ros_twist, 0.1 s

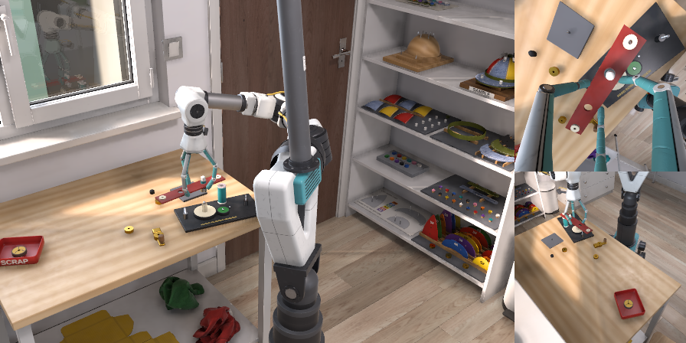R 471 -247 894, 5 -1 -100, -89 45 -5, 68, tips 0 -29 201, 39 25 199, -39 25 200. Base. Camera -378 1152 1854, 35 -80 -49, -91 -41 1

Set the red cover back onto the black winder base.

twist: {linear: {x: -0.171, y: -0.089, z: -0.044}, angular: {x: 0.02, y: 0.03, z: -0.61}}
gripper: {position: 0.053}
thumb: {thumb_x: 0.000, thumb_y: 0.000, thumb_z: 0.000}
index: {index_x: 0.000, index_y: 0.000, index_z: 0.000}
middle: {middle_x: 0.000, middle_y: 0.000, middle_z: 0.000}
cmd_vel: {linear: {x: 0.000, y: 0.000}, angular: {z: 0.00}}
